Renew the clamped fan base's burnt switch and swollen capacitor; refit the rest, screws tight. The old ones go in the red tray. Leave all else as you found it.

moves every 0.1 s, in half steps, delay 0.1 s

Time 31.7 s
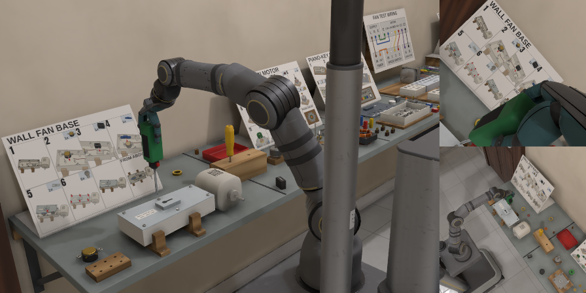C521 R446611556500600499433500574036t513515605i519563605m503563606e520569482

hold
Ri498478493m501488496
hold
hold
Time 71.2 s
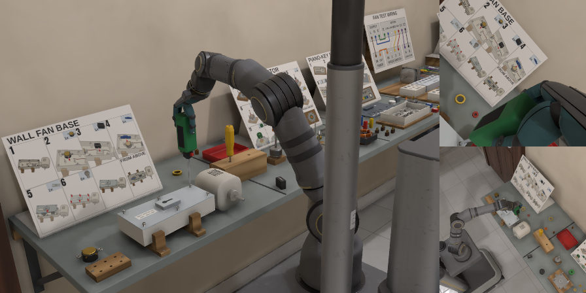C521 R468612573501600498432502574036t512514604i518563605m503563605e522569486

R499496501500500500500
R500484500
R500476500
R501470501501500501500
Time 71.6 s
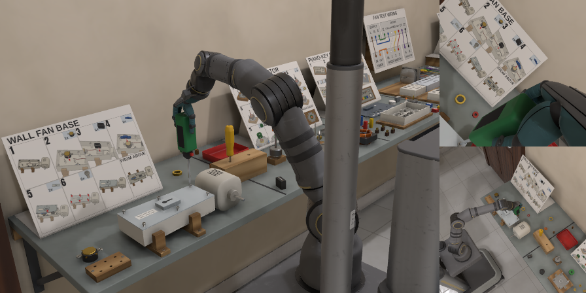C521 R468610573501600498432502574036t512514604i518563605m503563606e522569486

R501476501
hold
hold
hold
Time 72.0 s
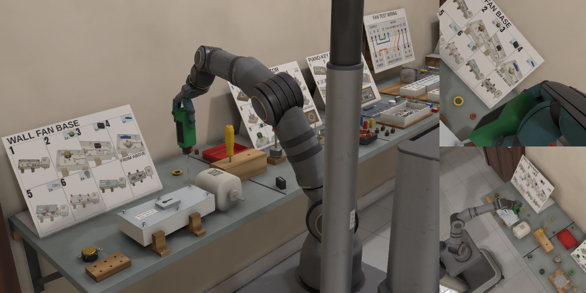C521 R468608573500600499432501574036t512514604i518563605m503563606e523569487

hold
R510482504500498500500
R523468508500496500500
R551458519500488500500t504533489m500488496
R578458528499480499500
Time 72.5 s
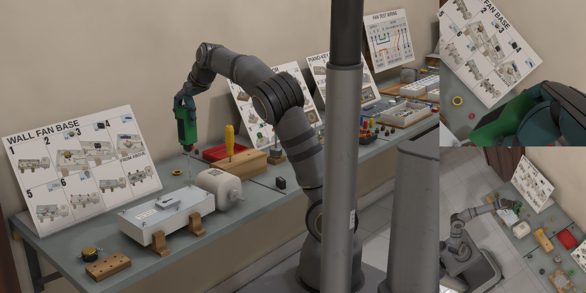C521 R470605574500600499431501572036t512514604i518563605m503563606e524568487

R601460536499472499500
R614462540499466499500
R618462541500462500500
R621462541500462500500
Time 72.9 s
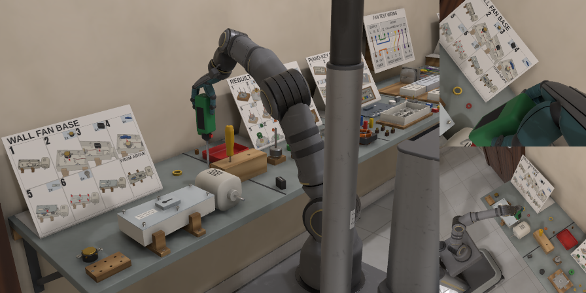C521 R487599579501600498420502560036t513514605i518563605m503563605e528568493

R617464540500464500500
R611466537499468499500
R593472530497474500500
R571478524499480499500
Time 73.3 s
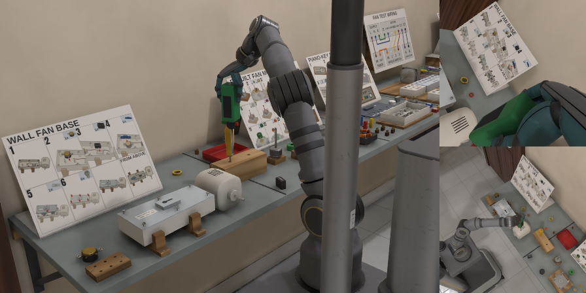C521 R504593585502600498411503545036t513514605i518563605m503563605e532571504

R544486515
R523492508500494500500
hold
hold
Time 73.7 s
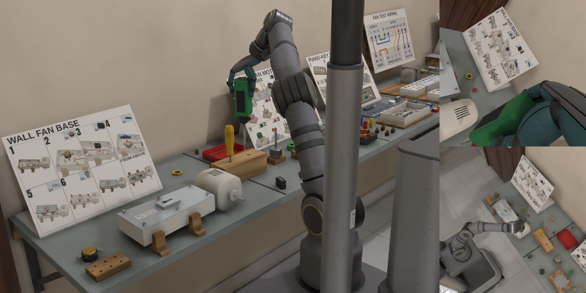C521 R510592587502600498408503540036t513514605i518563605m503563605e534573508

hold
hold
B505494500
B514484500
B524473500
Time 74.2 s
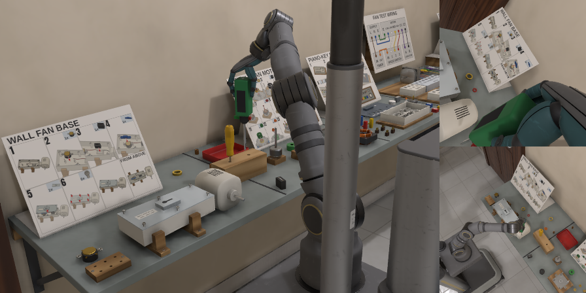C521 R510591588502600498408503540036t513514605i518563605m503563605e535573511

B533463500
B539456500
B542452500
B542452500
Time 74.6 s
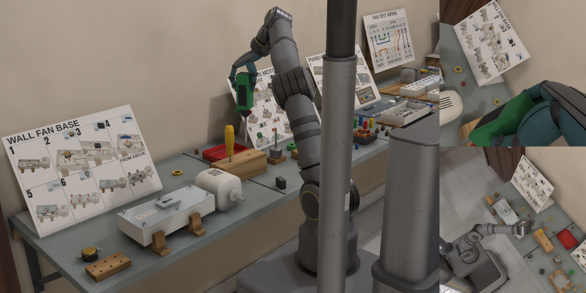C521 R512592609502600498408503540036t513514605i518563605m503563605e537573533

B540454500
B535460500
Rt502533489 B527470500
B517481500
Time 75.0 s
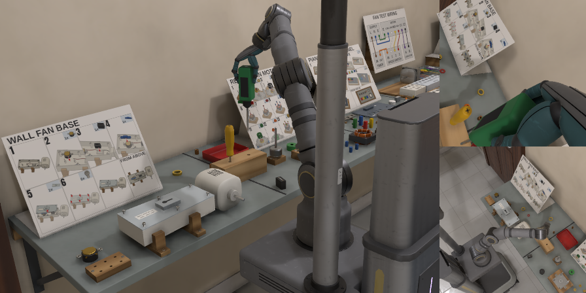C521 R515592632502600497408503540036t513514605i518563605m503563605e539574554

R498494493
hold
hold
hold
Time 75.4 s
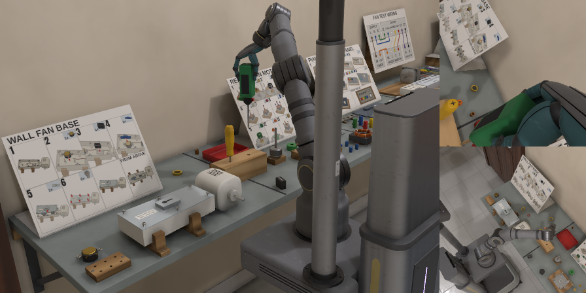C521 R515592636502600498408503540036t513514605i518563605m503563605e540574557

hold
R500514500
R500534500
R500556500
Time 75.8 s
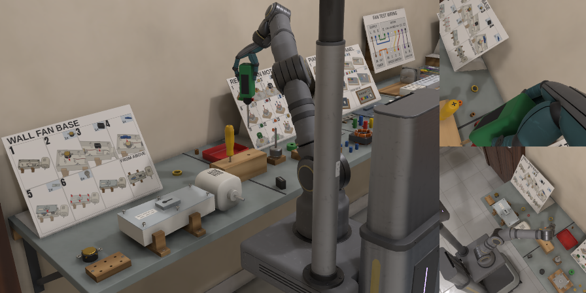C521 R515593636502600498408503540036t513514605i518563605m503563605e540573556

R500570500500498500500
R499576499
R499578499
R499570499
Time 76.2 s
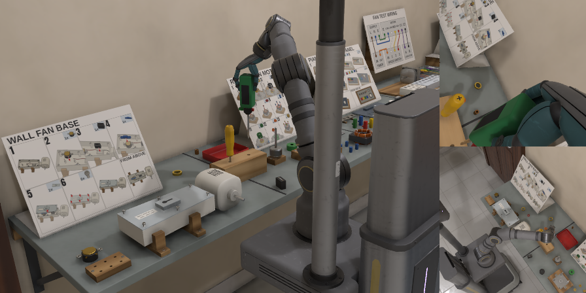C521 R515604636502600498408503539036t512514605i518563605m503563605e539571553

R500558500
R500536500
hold
hold
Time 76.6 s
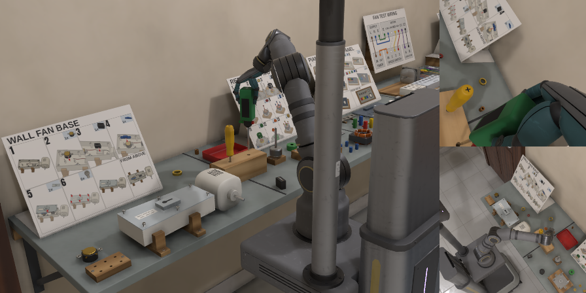C521 R515613636502600498408503539036t512514605i518563605m503563605e538571552

hold
hold
R500502500
R499506499
R499512499
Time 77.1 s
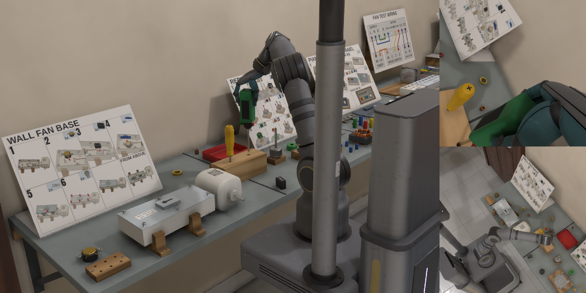C521 R515613636502600498408503539036t512514605i518563605m503563605e538571552

R499514499
R500520500
R500524500
R500534500
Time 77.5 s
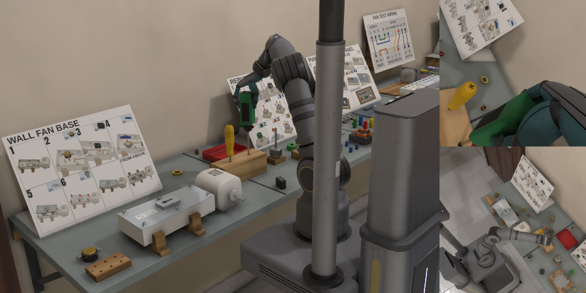C521 R514616636502600498408503539036t512514605i518563605m503563605e538571551

R500540500
R500550500
R501554499
R501552499
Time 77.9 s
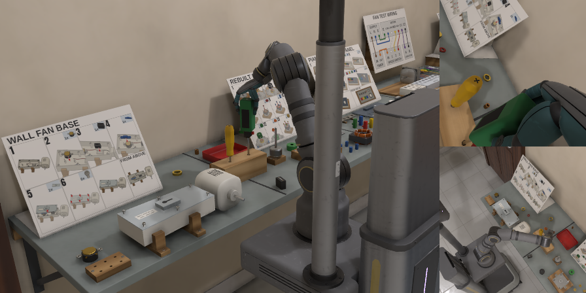C521 R514623636502600498408503539036t512514605i518563605m503563605e538571552

R503546500t501525494i500483496m501491498
R500534500t500509499i500494499m500497499
R500524500t500499500i500501500m500501500
Rt500499500
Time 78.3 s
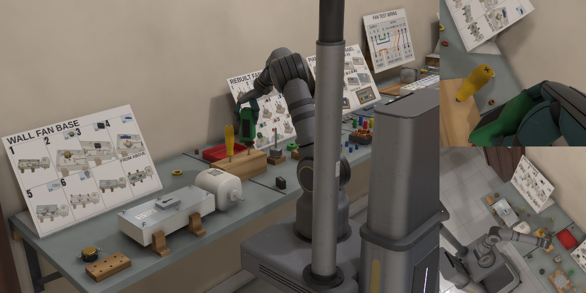C521 R515630636502600498408503539037t512513605i518563605m503564606e538571552

R500504500t501499500i500502500m500502500
Rt500499500i500502500m500502500
Rt500495500i500506500m500506500
Rt500490499i500511500m500510500
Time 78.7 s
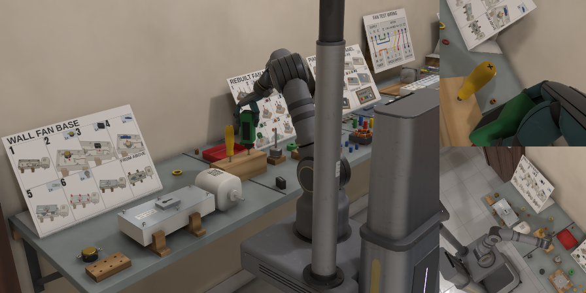C521 R515631636502600498408503539043t512511605i518566605m503567606e537571552

Rt500492500i500509500m500508500
Rt500496500i500505500
hold
R500498500
R500496500
R500490500
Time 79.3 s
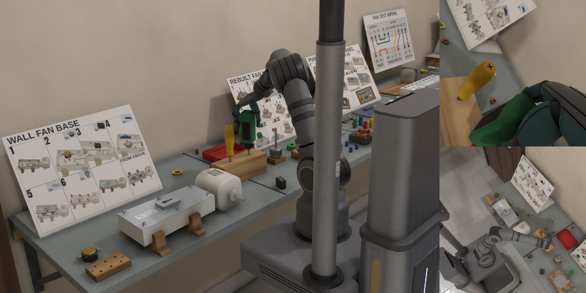C521 R515631636502600498408503539058t512504605i518575606m503575606e538571552

R501476501e494500497
R501456501
R499426499
R493406493500502500500t501502500i500498500m501497500
